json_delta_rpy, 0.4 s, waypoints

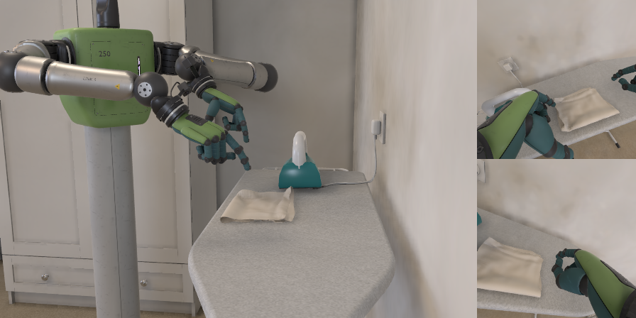R 720 -83 996, 3 23 -97, 90 42 13, 0, tips 33 78 94, 28 110 121, 6 40 64, -10 37 59, -22 38 54. L 569 56 1037, 26 -25 -93, -70 -72 0, 61, tips 15 5 124, 15 -98 126, 7 -44 75, -10 -40 66, -21 -39 60. Camera 1581 -724 1219, -76 62 -18, 63 78 -1

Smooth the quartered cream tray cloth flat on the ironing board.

{"right": {"position": {"x": 32.4, "y": 62.9, "z": -53.5}, "rotation": {"roll": -3.7, "pitch": 1.9, "yaw": -2.6}, "thumb": {"thumb_x": 0.0, "thumb_y": -0.1, "thumb_z": 0.1}, "index": {"index_x": -0.1, "index_y": 0.0, "index_z": 0.0}, "middle": {"middle_x": -0.2, "middle_y": -0.9, "middle_z": 0.7}, "ring": {"ring_x": -0.1, "ring_y": 0.1, "ring_z": -0.1}, "little": {"little_x": 0.1, "little_y": 0.0, "little_z": -0.5}}, "left": {"position": {"x": 0.0, "y": 0.0, "z": -0.1}, "thumb": {"thumb_x": 0.1, "thumb_y": 0.0, "thumb_z": 0.0}, "index": {"index_x": 0.1, "index_y": 0.1, "index_z": 0.0}, "middle": {"middle_x": -0.5, "middle_y": 0.0, "middle_z": -0.1}, "ring": {"ring_x": 0.0, "ring_y": 0.0, "ring_z": -0.4}, "little": {"little_x": -0.1, "little_y": -0.3, "little_z": -0.6}}}
